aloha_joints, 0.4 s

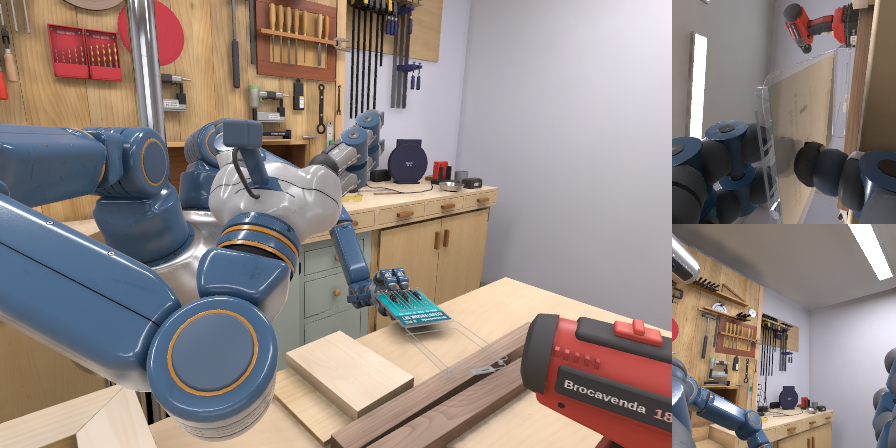R joints 87 64 68 83 43 105 -13, 373 -403 387, 4 80 60, 100 -4 -1, 115, tips 0 -72 116, 15 70 117, -15 71 117. L joints 45 97 27 76 61 75 -171, 501 44 38, 37 -83 41, 17 -37 -91, 10, tips 0 17 108, 15 -16 110, -15 -16 109. Torso joints 245. Camera 456 -774 403, -11 96 -25, 99 12 2
[0.778, 1.697, 0.466, 1.324, 1.065, 1.309, -2.983, 0.09, 0.000, 0.017, 0.108, 0.015, -0.016, 0.110, -0.015, -0.016, 0.109, 1.521, 1.115, 1.189, 1.452, 0.759, 1.830, -0.225, 1.00, 0.000, -0.072, 0.116, 0.015, 0.070, 0.117, -0.015, 0.071, 0.117, 0.245]

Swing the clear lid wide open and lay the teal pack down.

[0.748, 1.805, 0.470, 1.167, 1.046, 1.374, -2.945, 0.05, 0.000, 0.015, 0.107, 0.015, -0.013, 0.108, -0.015, -0.014, 0.108, 1.521, 1.115, 1.189, 1.452, 0.758, 1.830, -0.225, 1.00, 0.000, -0.072, 0.116, 0.015, 0.071, 0.117, -0.015, 0.071, 0.117, 0.245]
